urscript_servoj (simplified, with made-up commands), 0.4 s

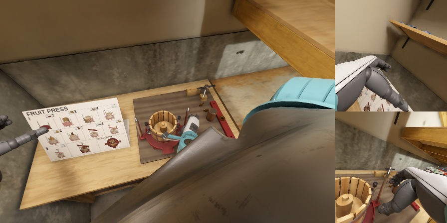R joints -28 17 -21 120 -53 -81 116, 277 -322 206, 45 -15 -88, 21 -94 27, 69, tips 15 5 125, 22 89 126, 4 89 125. L joints -4 -3 -6 142 10 -63 68, 432 120 489, 55 -77 -32, -81 -59 1, 96, tips 15 12 123, 21 -106 124, 4 -106 125. Torso joints 555. Base. Head -39 55. Camera 71 -46 801, 44 -36 -82, -63 -77 0
right: servoj([-0.4899, 0.3011, -0.3675, 2.0905, -0.9278, -1.4188, 2.0176])
right: rq_move(71)
right: set_thumb([0.015, 0.005, 0.125])
right: set_index([0.022, 0.089, 0.126])
right: set_middle([0.004, 0.089, 0.125])
left: servoj([-0.0725, -0.0527, -0.1010, 2.4747, 0.1743, -1.1073, 1.1905])
left: rq_move(0)
left: set_thumb([0.015, 0.012, 0.123])
left: set_index([0.021, -0.106, 0.124])
left: set_middle([0.004, -0.106, 0.125])
set_torso([0.555])
set_base([0.000, 0.000, 0.0000])
set_head([-0.6863, 0.9614])

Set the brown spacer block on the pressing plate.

right: servoj([-0.6001, 0.2822, -0.2347, 2.0097, -1.0150, -1.4622, 2.2904])
right: set_index([0.022, 0.088, 0.126])
left: servoj([-0.0718, -0.0541, -0.1018, 2.4750, 0.1721, -1.1081, 1.1907])
set_base([0.000, 0.000, -0.0001])
set_head([-0.6845, 0.9606])
